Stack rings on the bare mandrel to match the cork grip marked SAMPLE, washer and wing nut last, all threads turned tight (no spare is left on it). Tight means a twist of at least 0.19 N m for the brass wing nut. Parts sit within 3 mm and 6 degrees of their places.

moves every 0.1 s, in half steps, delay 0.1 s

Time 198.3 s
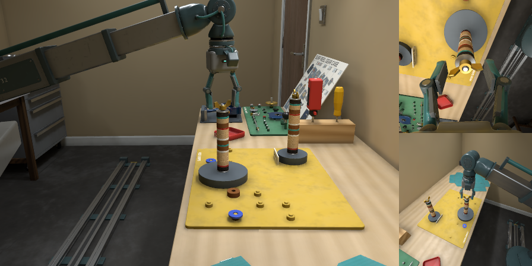C518 R512550472500600500406500466057e488499474

R502500500500358500500
R500500500500358500500
R500500500500358500500
R500500500500356500500
R500500500500356500500
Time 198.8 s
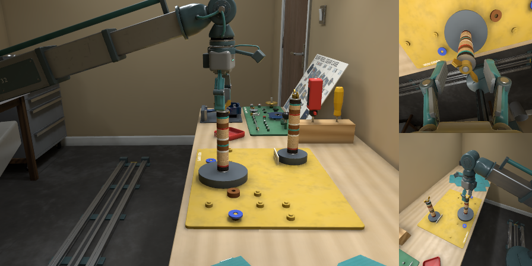C518 R512550472500600501491501400057e488499474

R500500500500356500500
R500500500500356500500
R500500500498356500500
R500500502498356500500
R500500502500358500500
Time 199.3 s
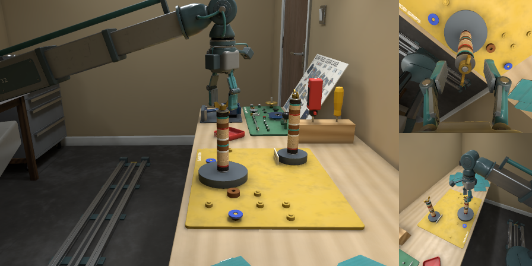C518 R512550472500600500582500442057e488499474

R500500502500358500500
R498500500500358500500
R498500500500356500500
R498500500500356500500
R500500500500356500500
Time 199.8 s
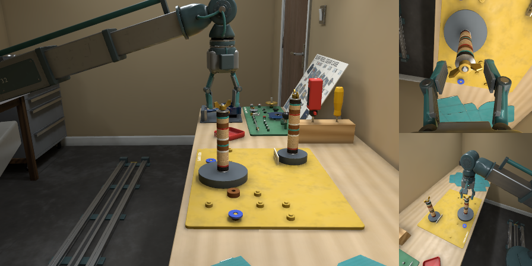C518 R512550472500600500591500541057e488499474

R500500500500368500500
R500500500500388500500
R500500500500422500500
R500500500500456500500
hold
